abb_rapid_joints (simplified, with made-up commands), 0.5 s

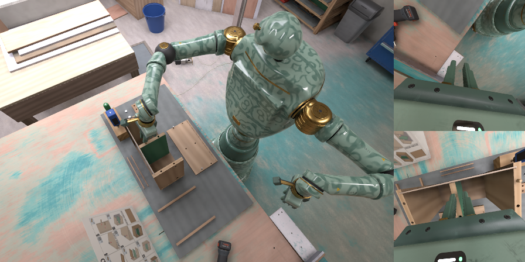R joints 92 24 -86 77 106 -99 84, 593 -130 307, 27 1 -96, -1 -100 -1, 16. L joints 91 103 -81 139 133 -115 8, 249 407 322, 0 0 -100, -91 -41 0, 18. Torso joints 421. Base. Camera 651 315 1183, -28 -35 -89, -83 56 4
T_ROB_R: MoveAbsJ [92.0,24.2,-86.4,76.8,106.0,-99.1,84.2], v10, fine, tool0;
T_ROB_R: g_MoveTo 16.1;
T_ROB_L: MoveAbsJ [91.5,103.2,-81.5,139.0,133.1,-115.0,8.1], v10, fine, tool0;
T_ROB_L: g_MoveTo 17.7;
Set_torso [421.2];
Set_base [0.0,0.0,0.0];

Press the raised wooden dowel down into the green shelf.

T_ROB_R: MoveAbsJ [89.1,23.5,-87.0,75.3,103.2,-96.6,82.6], v40, fine, tool0;
T_ROB_R: g_MoveTo 16.2;
T_ROB_L: MoveAbsJ [91.4,102.5,-81.3,138.5,133.4,-115.3,8.5], v10, fine, tool0;
Set_torso [420.2];
